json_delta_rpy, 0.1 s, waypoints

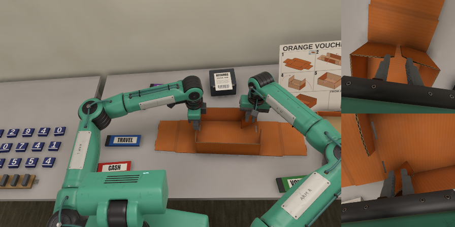R 659 -255 77, -1 12 -99, -10 99 12, 14. L 600 -41 93, 0 0 -100, 99 11 0, 32. Base. Camera -134 -228 1070, 60 24 -76, 21 -97 -14

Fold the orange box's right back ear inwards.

{"right": {"position": {"x": 18.3, "y": 18.2, "z": -0.4}, "rotation": {"roll": -0.5, "pitch": 0.1, "yaw": 0.0}}, "left": {"position": {"x": 0.9, "y": 0.3, "z": -11.9}, "rotation": {"roll": -0.3, "pitch": 0.2, "yaw": 0.2}, "grip": 0.31}, "base": {"forward": 0.0, "left": 0.1, "turn_left": 0.0}}
